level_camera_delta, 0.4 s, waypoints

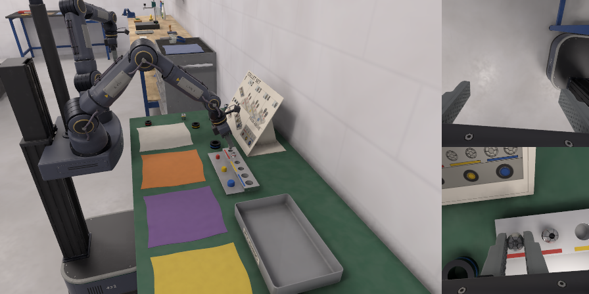R 40 672 1165, 37 93 9, 24 0 -97, 20. L -622 466 1814, 0 100 0, 28 0 -96, 110. Base. Camera 1596, 0 51 86, 100 0 0

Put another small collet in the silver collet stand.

R501511501500500500481 L500500500500500500500 B500500500
